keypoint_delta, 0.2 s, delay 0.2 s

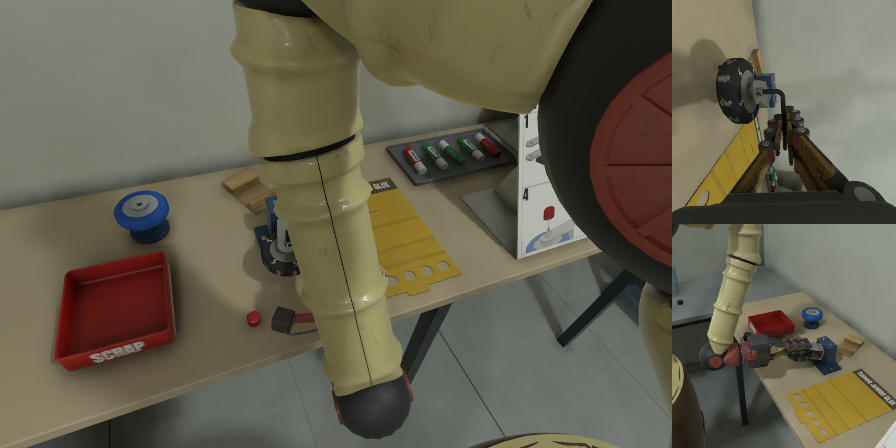R -2 445 422, -24 9 97, -2 -100 8, 5. Base. Camera 562, 4 72 69, 100 -6 0

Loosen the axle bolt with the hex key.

R531501529436493474435503473 B500500500
